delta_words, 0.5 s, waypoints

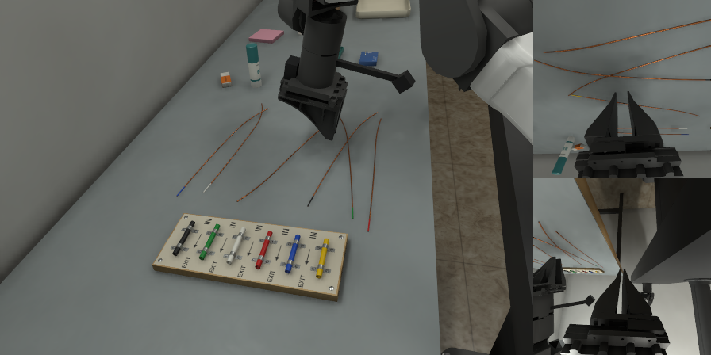R 299 334 642, -29 67 -69, 91 -3 -41, 4. L 74 383 606, -17 98 11, -34 5 -94, 18. Camera 1214, -6 61 79, 100 10 0

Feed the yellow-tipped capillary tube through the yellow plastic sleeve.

R right 0 L left 19 up 4 away 13 tipaway 5 ccw 53 tipright 9
